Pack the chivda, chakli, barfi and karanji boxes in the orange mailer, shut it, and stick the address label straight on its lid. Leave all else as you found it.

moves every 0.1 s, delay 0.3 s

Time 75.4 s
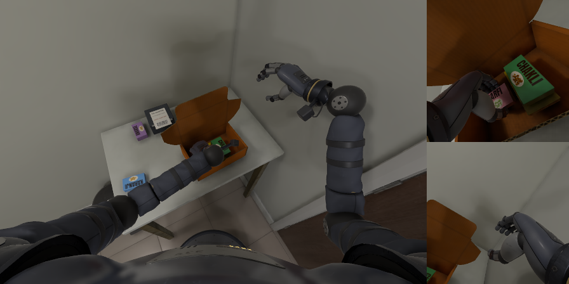C558 R543596361459579546459439568050t515515624i521579625m504579625r488580622l473582609e584624264 L492680345501600500549500413046t515486624i521425625m504424625r488425622l472417609e440626274 E502557

Lt500502500i500498500m500498500r500498500l500497500
Lt500503500i500497500m500497500r500496500l501498500
L500499499t500504500i500495500m500495500r500495500l500495500
L500494499t500510500i500488500m500488500r500487500l500490498
L500477499t500507500r500489500l500493498
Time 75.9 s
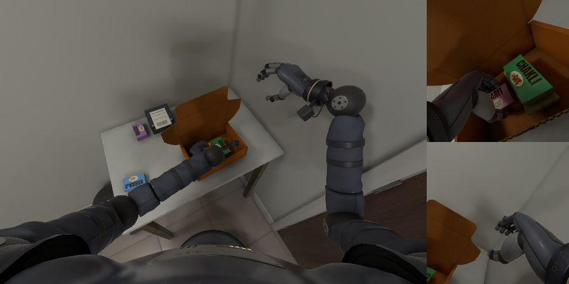C558 R543596361459579546459439568050t515515624i521579625m504579625r488580622l473582609e584624264 L493680345501600500549500413051t515489624i521422625m504422626r488423622l472415609e440626274 E502557

L498459498501499500500l500498499
L491452490507499503500e485499499
L481456481510499504500l500502501e475500493
L468467471506501502500t500499500
L456479467501503499500
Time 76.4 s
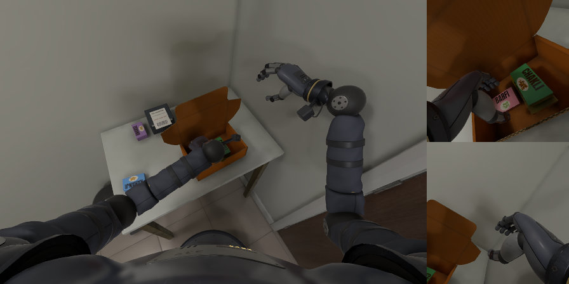C558 R543596361459579546459439568050t515515624i521579625m504579625r488580622l473582609e583624263 L492668344500600503549502413071t515497625i521410625m504410626r488410622l473408608e438625274 E502557

L449493468498504499500l500499500
L446504471498504500500e441486469
L445512477499504500500e441479469
L444516482499504501500e444472470
L443516485497504501500e447465474
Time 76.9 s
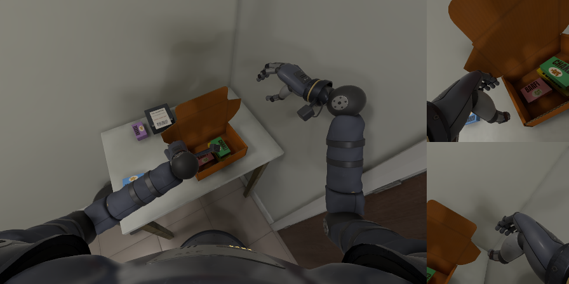C558 R543596361459579546459439567050t515515624i521579625m504579625r488580622l473582609e584624264 L468656327499600509545509411071t515496625i521410625m504410626r488410622l472408608e410622260 E502557

L441514487496504500500e449458478
L440511489496504500500e453453481
L443512491497504500500e461452485
L452523493497504499500
L464530495497504499500
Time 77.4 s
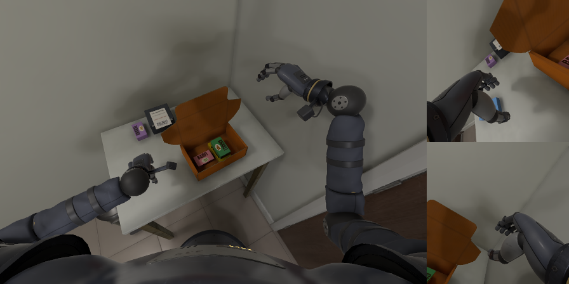C558 R543596361459579546459439568050t515515624i521579625m504579625r488580622l473582609e584624264 L439663320499600505538505408071t515496625i521410625m504410626r488410622l472408608e386607249 E502557

L481520498498502500500
hold
hold
L501500499
L501502499t500496500i500505500m500505500r500505500l500505501
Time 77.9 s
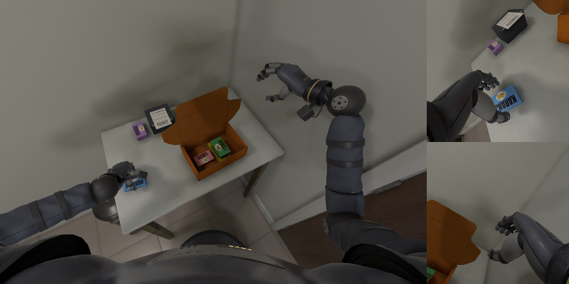C558 R543596361459579546459439568050t515515624i521579625m504579625r488580622l473582609e584624263 L420674317500600500533500405071t515496625i521410625m504410626r488410622l472408608e373591243 E502557

L501509500
L500516500500501500500t500496500m500505500r500505500l500506501
L500516500t499496500i500505500m500505500r500505500l500505500
L501512500t499496500i500505500m500505500r500505500
L500508500t500496500i500505500m500505500r500505500l500504500
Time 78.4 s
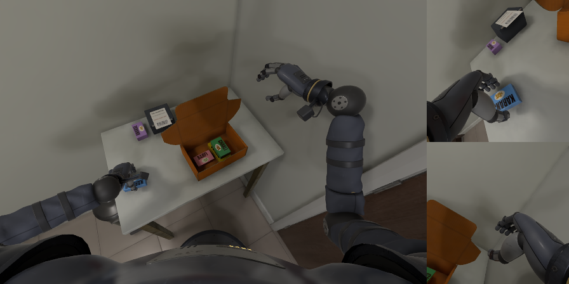C558 R543596361459579546459439568050t515515624i521579625m504579625r488580622l473582609e584624264 L420677317500600500532500405063t516493625i521415625m504415626r488414622l472413609e375594243 E502557

L500504500t500496500i500505500m500506500r500505500l500504500
L500502500t500496500i500505500m500506500r500505500l500504500
Lt500496500i500505500m500506500r500505500l500504500
Lt500500499i500501500m500501500r500506500l500505500
Lt501491499i500503499m500502499r500503500
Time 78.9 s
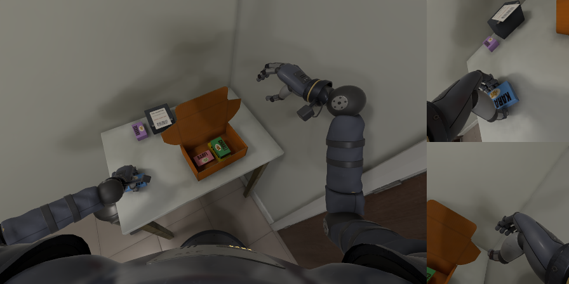C558 R543596361459579546459439568050t515515624i521579625m504579625r488580622l473582609e584624264 L420681317500600500532500405050t515488625i521422626m504422626r488422622l473421609e376596243 E502557

Lt501482498i500507499m500504499l500503500
Lt501476496i500511498m500505498r500502499
Lm500506498r500503499
L500498500t500477496i500513498m500508498l500503500
L500493500t500478496
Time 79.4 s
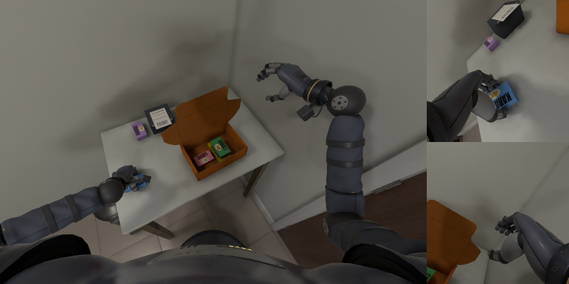C558 R543596361459579546459439568050t515515624i521579625m504579625r488580622l473582609e584624264 L420681317500600500532500405047t516486624i521424625m504424626r488424622l472425609e376596243 E502557

L500487500l500501500
L500478500l501501500
L500474500
L500483500
L500494500
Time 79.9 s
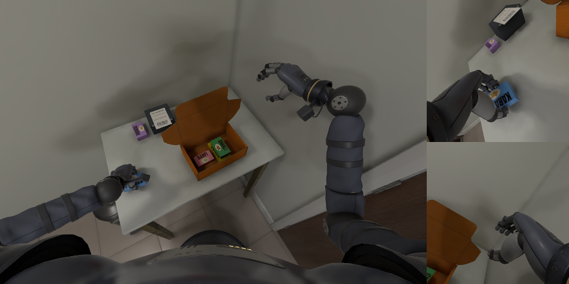C558 R543596361459579546459439568050t515515624i521579625m504579625r488580622l473582609e584624264 L420676317500600500532500405046t516485624i521424625m504424625r487425621l472426609e374593243 E502557

hold
Lt499477496i499512498
L505498501
L527489504502498501500
L549481507503497501500e523535511
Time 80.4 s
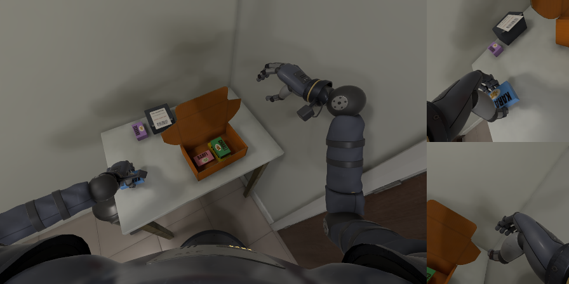C558 R543596361459579546459439568050t515515624i521579625m504579625r488580622l473582609e584624263 L420671317500600500532500405046t516485624i521424625m504424625r487425621l473426609e373590243 E502557

L559477509503497500500e532542517
L559476512503496500500e539543521
L558477514502496499500e546541525
L557479516501496498500e551537529
L557483517500496498500t498477496e555531531
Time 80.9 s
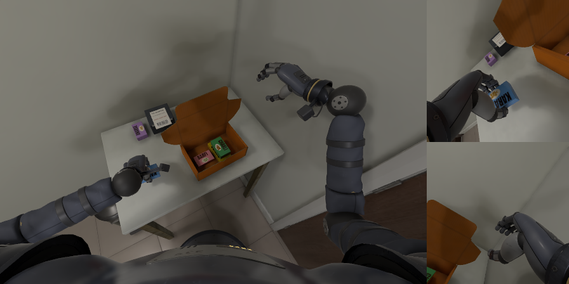C558 R543596361459579546459439568050t515515624i521579625m504579625r488580622l473582609e584624264 L444662321499600505537505407046t516485624i521424625m504424625r487425621l473426609e386608250 E502557

L558487520500496499500e559524533
L557493525500496500500e562517535
L554500530499496501500l499500500e561510535
L547512534497496502500e556503532
L537525533497497502500e546498524
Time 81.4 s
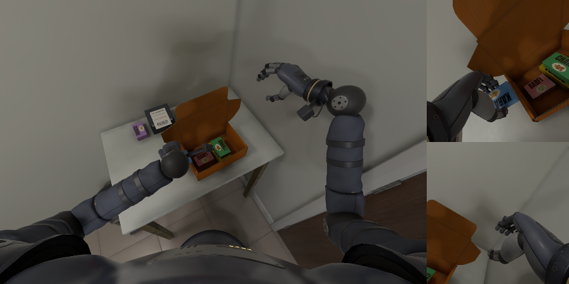C558 R543596361459579546459439568050t515515624i521579625m504579625r488580622l473582609e584624264 L476654331501600506545504411046t515486624i521425625m504424625r487424621l473426609e417623267 E502557

L520538521497499500500e525500509
L506543509498501497500e508503497
L500536502e500503493
L498523499
L499511499
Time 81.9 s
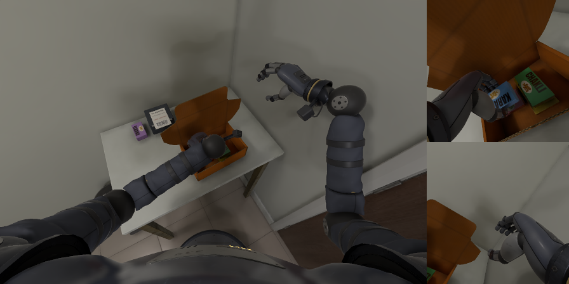C558 R543596361459579546459439568050t515515624i521579625m504579625r488580622l473582609e583624263 L492668344499600500548500412046t514486624i521425625m504424625r487424621l472426609e437624276 E502557

Lm500507499l501502500
hold
L499500499
hold
Lt500478496i500511498l500501500
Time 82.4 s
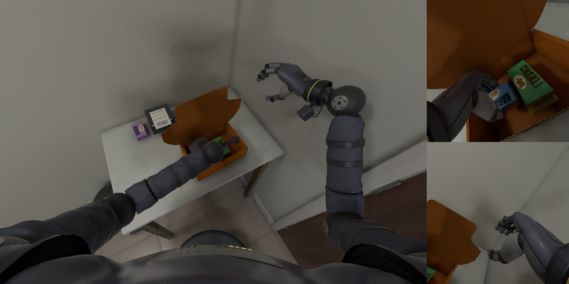C558 R543596361459579546459439568050t515515624i521579625m504579625r488580622l473582609e583624263 L492675345501600500547500412046t514486624i521425625m504424625r487424621l472426609e438625275 E502557

Lt500489499i500505500m500503500r500501500
L501499499t500501500i500499500m500499500r500499500l500499500
L501499498t500502500i500498500m500498500r500498500l500498500
Lt500502500i500497500m500497500r500497500l500497500
Lt500503500i500497500m500496500r500496500l500496500
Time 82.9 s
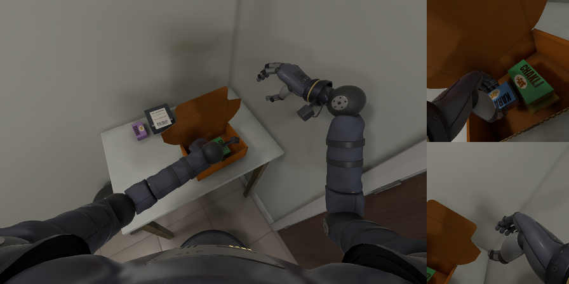C558 R543596361459579546459439568050t515515624i521579625m504579625r488580622l473582609e584624263 L492675344501600500547500412048t515487624i521424626m504424626r487424622l472426609e437625275 E502557

Lt500507500i500492500m500491500r500491500l500488500
Lt500505500i500492500r500492500l501490500
Lm500494499r500494500
Rt500501500i500499500m500499500r500499500l500499500 Lt500498500i500501500m500501499r500501500l500498500
Rt500509500i500491500m500491500r500491500l500491500 L500488500500504501500t500489500i500511500m500511500r500511500l500509500
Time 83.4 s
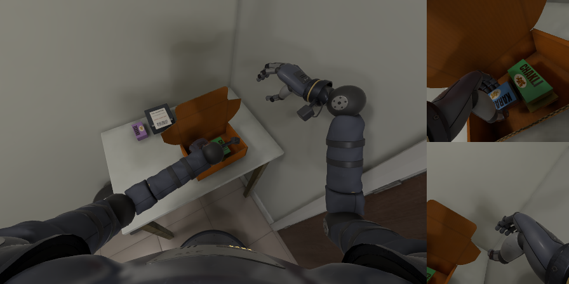C558 R543596361459579546459439568050t515515624i521579625m504579625r488580622l473582609e584624264 L493675344501600500547500412060t515492625i521417625m504417626r487417622l472416610e438625275 E502557

Rt500512500i500488500m500488500r500488500l500488500 L500470499499511501500t500487500i500512500m500512500r500512500l500511500
R498502503498498499500t500511500i500489500m500489500r500489500l500489500 L498464497498519502500t500488500i500512500m500512500r500512500l500509499
R496506507494496498500t500505499i500497499m500499499 L496472494497527504500t500490500i500511500m500512500r500511500l499508499
R494508511491496497500t500501500i500498500m500498500 L495479492496531505500t500491500i500506500m500505500r500505500l499504500e467487510
R493508512490496497500t500502500i500497500m500498500 L493482490497532505500t500497500i500505500m500505500r500505500l500505500e465484510
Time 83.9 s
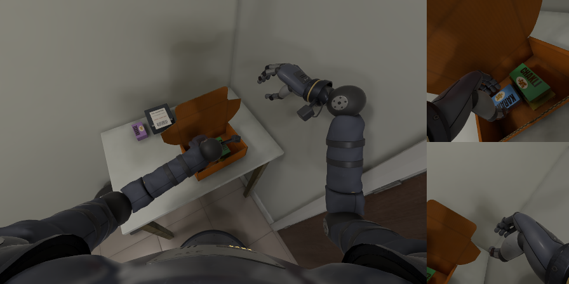C558 R543597362459579545458440568029t515525624i521568626m504569625r488569622l473571609e584623265 L492664343499600499533499405042t515482625i521425626m504425625r487425622l473423610e432623277 E502557

R493508511491495497500t501510498i500493499m500495500 L491483489498533505500t500496500l500504500
R494508511491495497500t500502500i500498500m500499500 L489484488498533506500t501497499i500504499m500503499
R494509511491496497500t500499500i500502500 L487483489499532507500t501490498i500506499m500504499l500502500
R493510511491498496500t499495501 L485483491500532507500t500499500i501500500m500501500
R492510512490499495500 L483483492501532508500
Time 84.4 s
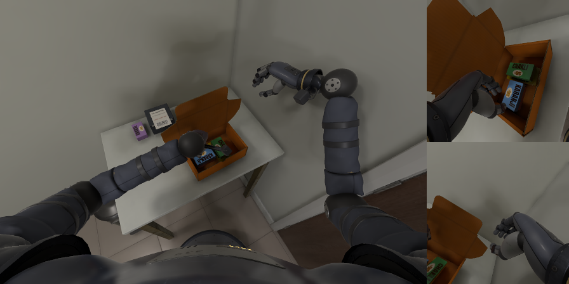C558 R540602367460588526449455573017t516532623i521563625m504565625r488567622l473569609e585617276 L488654338487599499472495404025t515474625i521434625m504433625r487433622l472430609e414615281 E502557

R492510513490499495500 L480483494503532508500m500498501
R492510512491499495500 L479483496504531508500i500499500
R492510512491498495500 L478483497505531507500
R492510513491499494500 L477483497506532507500
R491510513492501494500 L476485498507531507500
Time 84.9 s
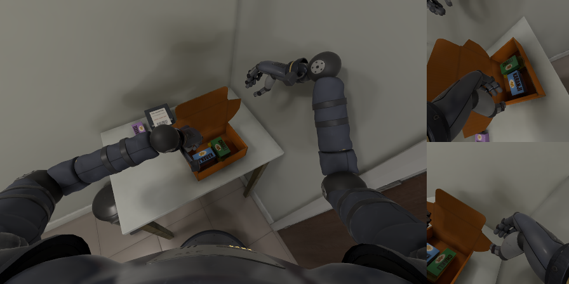C558 R536607372466594510444472578024t515527624i521566625m504566625r488567622l473569609e583612284 L479645335476596513427491432023t515472624i522434625m504434625r487433622l472431609e400604283 E502557

R491510513492501494500 L476486499509531505500
R491510514492501494500 L475487499509531504500
R491510514492501494500 L474488501510531504500
R491511514492501494500e491481517 L473489503511532503500
R492511512493501494500e494481515 L473491504510531501500
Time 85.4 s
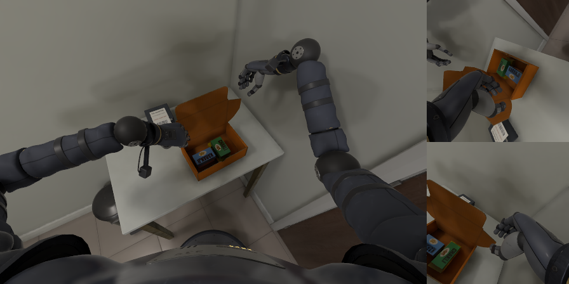C558 R532613379476597493441491580024t515527624i521566625m504566625r488567622l473569609e578604295 L466636335480589540402486483024t515473624i521434625m504434626r487433622l472431609e383587279 E502557

R494511508494502494500 L475493506510528500500
R495512505494502495500 L478495507510527499500
R494512504494501495500 L482497508509528498500
R494511505495501495500 L486500509509528497500
R494512505494501495500 L495508510509527496500
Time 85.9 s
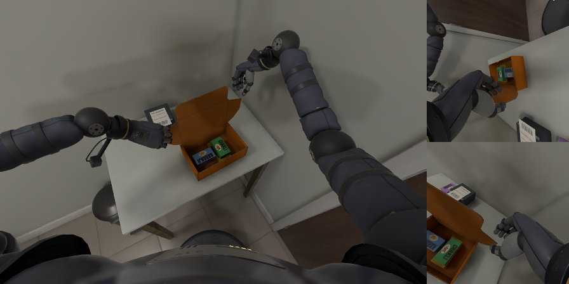C558 R528619385487597479443510582024t515527624i521566625m504566625r488567622l473569609e573594304 L453631337507579561408481534024t515473624i521434625m504433626r487433622l472431609e371571269 E502557

R495512505494501495500 L504513511509525495500
R496508503496500497500 L506509507506516496500
R499503501 L503503502502506499500
L501499499
R501499499
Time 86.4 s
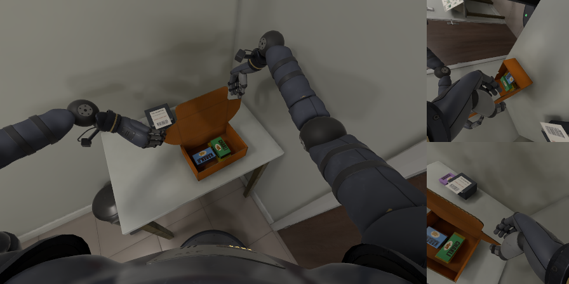C558 R526626387495595468446524581024t515527624i521566625m504566625r488567622l473569609e566588308 L451633343543566561432478570024t515473624i521434625m504433626r487433622l472431609e372574269 E502557

hold
R500501500t500504500i500497500m500496500r500495500l500496500 L501501501t500495500i500504500m500505500r500505500l500504500
R499509499500501500500i500496500m500495500l500495500 L505507504m500506500l500505500
R498517497t500504500i500496500m500495500r500494500l500495500 L510512506t500495500i500505500m500506500r500506500l500505500e506506509
R497518497t500504500i500496500m500495500r500494500l500495500 L512513505t500495500i500505500m500506500r500506500l500505500
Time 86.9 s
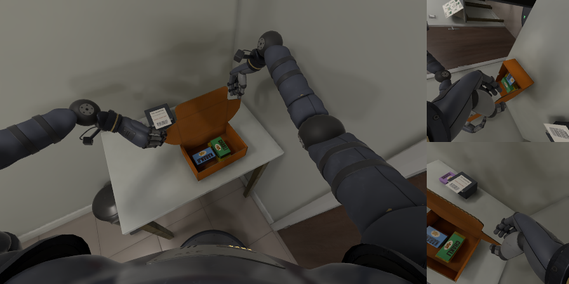C558 R525626387495595468446524580024t515527624i521566625m504566625r488567622l473569609e564587309 L451634343544566561434478572024t515473624i521434625m504434626r487433622l472431609e373575271 E502557

R498514498i500496500m500495500r500495500l500495500 L510510505t500495500i500505500m500506500r500506500l500505500
R499509498t500503500i500495500m500495500r500494500l500495500 L506507503t500495500i500505500m500506500r500506500l500505500
R499505499t500503500i500495500m500495500r500494500l500495500 L502503501t500495500i500505500m500506499r500506500l500505500
Rt500504500i500495500m500495500r500494500l500495500 L501501500t500495500i500505500m500505499r500505500l500505500
Rt500504500i500495500m500499500l500495500 Lt500498500i500505500m500501500l500505500
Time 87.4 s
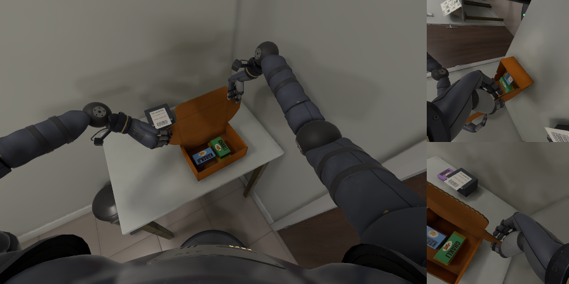C558 R524634386495595468447525581011t515533624i521560625m504558625r488558622l472561609e564590307 L456639346544566561434478572007t515465625i521442625m504443626r487443622l472439609e376578274 E502557

Rt500504500i500495500m500501500l500496500 Lt500494498i499502499m501502499l500506500
R500500500500501500500t500504500i500495500 L501500500500499500500t501486495i499505498m501504498r501503499
R501500498500505500500t500504499i500497499m500498499r500496499l500496500 L502500498500495500500t502478491i499508496m501506497r501504498
R502500496500510500500t501512495i499494496m500495498 L504500495500489500500t502478491i499510496m500507497
R503501494500516500500t502519492i499490495m500493497 L506501493500483501500i499511495l500502500
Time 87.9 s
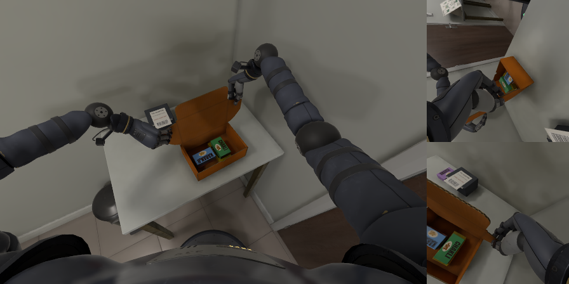C558 R524634386495595468447524581003t515537624i521554626m504555626r487552622l472554609e564591307 L456640346544566561434478572001t515462625i521446626m504446626r487448622l472447609e376579275 E502557

R503500493500521500500t502520491i499489495r501496498 L508501492500479501500m500507497
R503500493500523500500 L509501491500477500500
R503500493500521500500m501495498 L510501492500478500500t503479491i500510496
R502500493500520501500 L511501494500480500500
R501500493500520501500 L511501495500481499500e506524492
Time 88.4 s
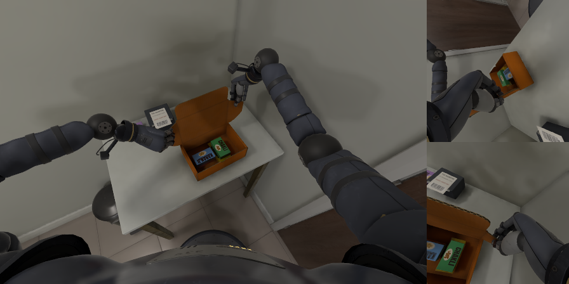C558 R525635383485595472475524594000t515539624i521552625m504553624r487551622l472550609e568599302 L459640343522566572415477547000t515461624i520447625m504447626r487448622l472451609e373576272 E502557

R500500493500520500500e503509492 L510501495500480500500e510535487
R500500491499523501500e508506493 L513501496501476501500e521550485
R499500488500530502500e511505493 L518502497501469501500e537565485
R498501486501536502500e506508491 L520502498502463500500
R497502483501539503500e502509491 L523503500503458501500
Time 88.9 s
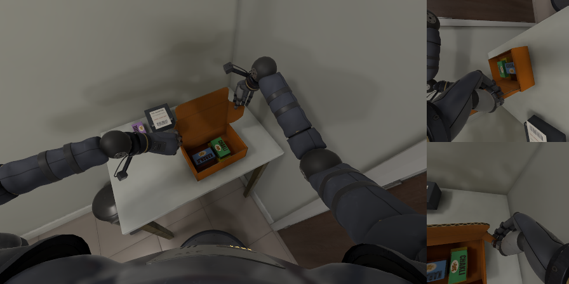C558 R526635379475595480513523596000t515539624i521552625m504552625r487551622l472550609e571605296 L465640339494566575403477512000t515461624i521447625m504447625r487449622l472451609e379591267 E502557

R496503481502542505500e503506493 L525505502504456501500
R495505480504542507500e505505494 L524506503505457500500
R496507480505539509500e504505493 L523508502506459499500
R497509480505533511500e501512486 L521510501508465499500e563517504
R499511481507527512500 L517511499510472499500e545508505
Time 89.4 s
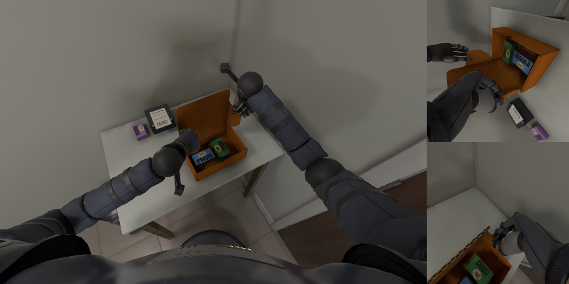C558 R524635372464593506569523569000t515539623i521553625m504552624r487550622l472550609e573609292 L474641339448562558417479448000t515461624i521447625m504447625r487448622l472451609e406619264 E502557

R502513483509515511500e503523470 L511513495510485500500
R506514486510503508500e514520466 L506514490508498502500
R509515489512492505500 L501516486505507506500r500501500e488503485
R511517491514486502500 L498518484504513509500e480502483
R511518491515487501500 L498519486503513509500e480500486
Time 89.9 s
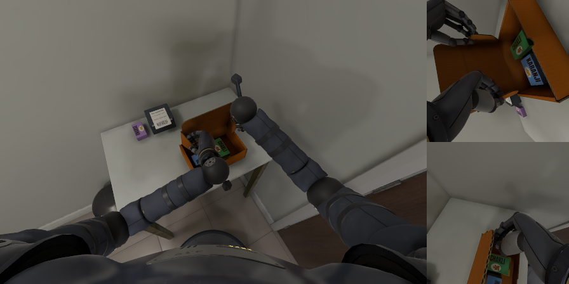C558 R524639363455581538588532536000t516539624i521552625m504552624r487550621l472550609e575617282 L482645337426555539450493414000t515461624i521447625m504447625r487449621l472451609e435629264 E502557

R509519491514491502500 L498519489503509508500
R507520492513494504500 L499519491504505507500
R506521493512497505500i499492497 L500519493505503506500
R505521494512498505500 L500518496505502505500
R504520495510498504500 L499517497505501505500
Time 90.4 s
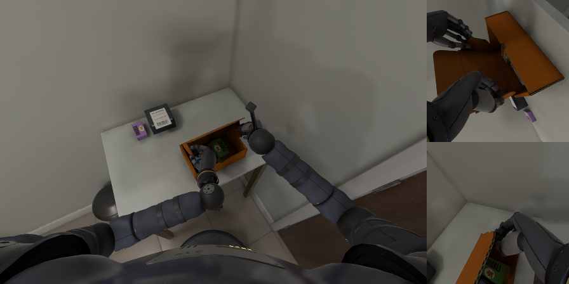C558 R530647358443565550577522560000t515538624i521552625m504552624r487550622l472550609e592621261 L483654331428537559435493424000t516461624i521447625m504448625r487449621l472451609e427630257 E502557

R502514497506499502500 L499511499
hold
R500505502 L498501501
Lt500478491m501505499
hold
